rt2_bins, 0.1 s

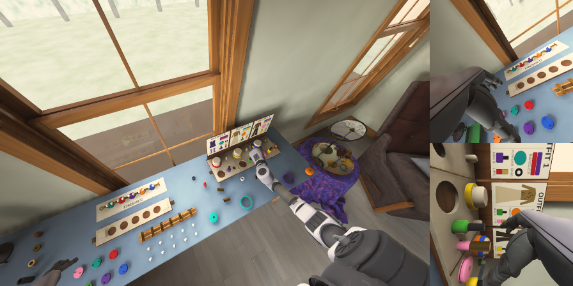R 462 -575 103, 24 -80 -55, 96 12 26, 96, tips 15 -12 123, 26 105 125, 5 102 125, -11 40 66, -27 38 59. L 430 400 239, 0 0 -100, -100 0 0, 96, tips 15 12 123, 26 -105 124, 5 -106 125, -16 -106 122, -40 -102 103. Base. Camera 219 -43 908, 47 -35 -81, -59 -81 0

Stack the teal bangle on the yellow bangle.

0 128 128 128 128 128 128 0 128 128 128 128 128 128 128 128 128 128 128 128 128 128 128 128 128 128 128 128 128 0 128 128 128 128 128 128 128 128 128 128 128 128 128 128 128 128 128 128
